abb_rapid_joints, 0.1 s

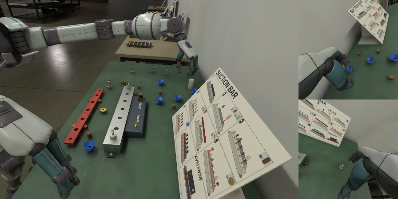R joints 137 59 -83 103 72 -80 48, 810 -310 181, 0 0 -100, 100 -7 0, 119, tips 21 -14 152, 30 130 154, 6 130 155. L joints 134 45 -89 50 104 -65 -22, 989 462 123, -1 -1 -100, -91 42 1, 44, tips 21 -26 153, 34 -90 155, 9 -90 154. Torso joints 274. Base. Camera 1069 -444 497, -25 80 -54, 94 33 5
T_ROB_R: MoveAbsJ [137.1,59.1,-82.8,103.4,71.6,-80.0,48.4], vmax, fine, tool0;
T_ROB_R: g_MoveTo 119.0;
T_ROB_R: Set_thumb [21.3,-13.6,151.9];
T_ROB_R: Set_index [29.9,129.6,153.6];
T_ROB_R: Set_middle [5.8,130.3,154.5];
T_ROB_L: MoveAbsJ [134.1,45.5,-88.9,49.5,104.0,-64.7,-22.5], vmax, fine, tool0;
T_ROB_L: g_MoveTo 44.0;
T_ROB_L: Set_thumb [21.1,-25.7,153.1];
T_ROB_L: Set_index [33.6,-90.4,154.6];
T_ROB_L: Set_middle [8.9,-90.0,154.4];
Set_torso [274.4];
Set_base [0.0,0.0,0.0];

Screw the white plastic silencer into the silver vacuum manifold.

T_ROB_R: MoveAbsJ [137.3,59.1,-82.7,103.5,71.7,-80.2,48.3], vmax, fine, tool0;
T_ROB_R: Set_thumb [21.2,-13.5,151.9];
T_ROB_R: Set_index [30.0,129.5,153.6];
T_ROB_R: Set_middle [5.7,130.2,154.5];
T_ROB_L: MoveAbsJ [135.0,43.4,-93.0,43.7,102.5,-61.1,-17.6], vmax, fine, tool0;
T_ROB_L: g_MoveTo 44.2;
T_ROB_L: Set_thumb [21.5,-26.2,153.2];
T_ROB_L: Set_index [33.5,-90.0,154.6];
T_ROB_L: Set_middle [8.9,-89.7,154.6];
Set_torso [272.4];
